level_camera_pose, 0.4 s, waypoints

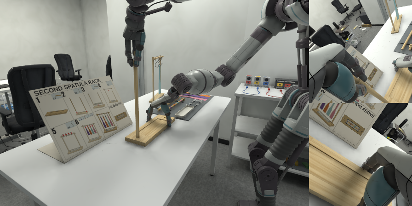R 22 399 911, -1 100 0, -87 0 49, 106, tips 21 -5 153, 30 124 155, 6 121 155. L -76 59 728, 0 100 1, 47 1 -88, 3, tips 22 -47 152, 34 -72 154, 8 -69 153. Base. Camera 420, 0 30 95, 100 1 0
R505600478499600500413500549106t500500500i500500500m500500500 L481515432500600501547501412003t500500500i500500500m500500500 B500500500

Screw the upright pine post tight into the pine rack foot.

R506601478500600500413500549091t501518502i501492502m500492501 L480515432500600501483501401000t501487496i498510497m500504499
